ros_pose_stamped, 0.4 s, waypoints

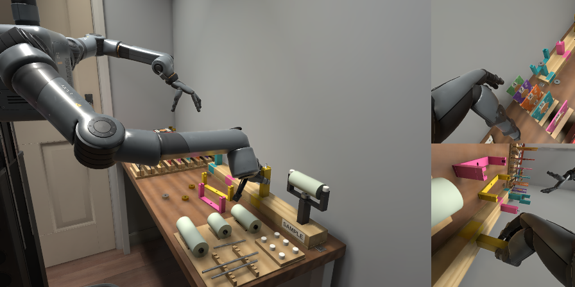R 721 -214 98, 83 18 -53, -21 98 1, 17, tips 17 29 123, 25 62 125, 6 62 124, -14 43 56. L 560 290 253, 0 0 -100, -99 12 0, 96, tips 17 13 122, 29 -106 123, 6 -107 125, -18 -107 121. Base. Camera 325 -980 476, 28 92 -29, 96 -28 2
right_pose: {position: {x: 0.7213, y: -0.2136, z: 0.0980}, orientation: {x: -0.089, y: 0.870, z: 0.052, w: 0.482}}
right_gripper: {position: 0.0165}
right_thumb: {thumb_x: 0.0170, thumb_y: 0.0292, thumb_z: 0.1231}
right_index: {index_x: 0.0249, index_y: 0.0621, index_z: 0.1247}
right_middle: {middle_x: 0.0056, middle_y: 0.0623, middle_z: 0.1244}
right_ring: {ring_x: -0.0136, ring_y: 0.0433, ring_z: 0.0564}
left_pose: {position: {x: 0.5600, y: 0.2900, z: 0.2526}, orientation: {x: -0.662, y: 0.749, z: -0.001, w: 0.000}}
left_gripper: {position: 0.0960}
left_thumb: {thumb_x: 0.0169, thumb_y: 0.0126, thumb_z: 0.1220}
left_index: {index_x: 0.0291, index_y: -0.1060, index_z: 0.1235}
left_middle: {middle_x: 0.0056, middle_y: -0.1069, middle_z: 0.1246}
left_ring: {ring_x: -0.0180, ring_y: -0.1070, ring_z: 0.1210}
base: {forward: 0.0000, left: 0.0000, turn_left: 0.000}

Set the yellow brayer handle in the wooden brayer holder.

right_pose: {position: {x: 0.7211, y: -0.2140, z: 0.0879}, orientation: {x: -0.089, y: 0.870, z: 0.052, w: 0.482}}
right_gripper: {position: 0.0014}
right_thumb: {thumb_x: 0.0189, thumb_y: 0.0472, thumb_z: 0.1172}
right_index: {index_x: 0.0239, index_y: 0.0520, index_z: 0.1211}
right_middle: {middle_x: 0.0056, middle_y: 0.0541, middle_z: 0.1212}
right_ring: {ring_x: -0.0135, ring_y: 0.0434, ring_z: 0.0564}
left_pose: {position: {x: 0.5598, y: 0.2900, z: 0.2526}, orientation: {x: -0.662, y: 0.749, z: -0.001, w: 0.000}}
